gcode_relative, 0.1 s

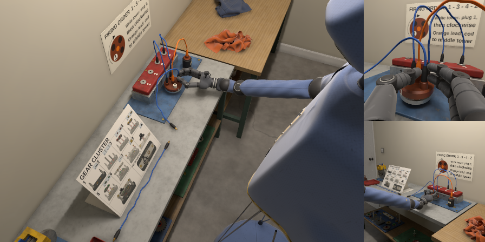R 917 -271 882, 82 57 9, 57 -82 3, 13, tips 0 -19 176, 15 16 178, -15 18 178. Base. Camera 3 592 2148, 43 -41 -80, -69 -72 -1

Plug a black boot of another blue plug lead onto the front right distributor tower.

G91 G1 X0.0 Y0.0 Z0.0 A0.0 B0.0 C0.0 S23.5
M100 (index) 0.0 -0.9 -0.6
